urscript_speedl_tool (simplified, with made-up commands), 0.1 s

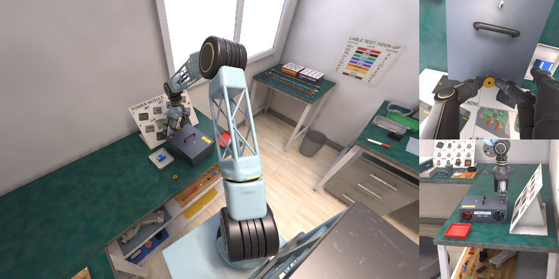R -205 732 807, -3 100 -4, -60 -5 -80, 22, tips 0 -24 176, 30 95 176, 0 21 178, -30 95 176. Camera 861, 0 73 69, 100 0 0

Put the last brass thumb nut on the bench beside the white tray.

speedl(in_tool([0.012, 0.034, -0.017, 0.00, 0.00, 0.00]), a=5)
rq_move(244)
set_thumb([0.000, 0.000, 0.000])
set_index([0.000, 0.000, 0.000])
set_middle([0.000, 0.000, 0.000])
set_ring([0.000, 0.000, 0.000])
